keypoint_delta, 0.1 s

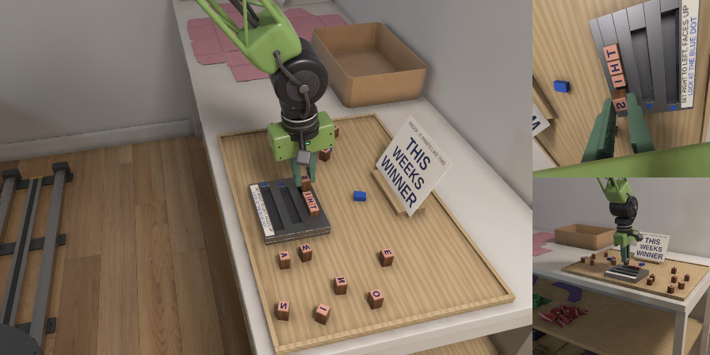R 71 599 682, 11 99 2, -96 11 -25, 17. Camera 651, 0 65 76, 100 1 0

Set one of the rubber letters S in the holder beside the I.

R499505499494501499505500504
